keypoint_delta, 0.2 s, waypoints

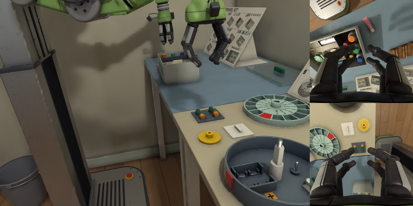R 117 151 582, 0 100 0, -100 0 -8, 30, tips 19 -23 147, 18 23 147, -18 23 146, -18 -23 147. L 47 197 1202, 6 100 -2, 22 0 97, 27, tips 19 22 147, 18 -21 146, -18 -21 146, -18 21 147. Base. Camera 1147, -4 41 91, 99 11 0

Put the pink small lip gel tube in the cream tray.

R500500500504500500495500500t500500500i500500500m500500500r500499500 L494510526485500510509500499t500500500i500500500m500500500r500500500 B500500500
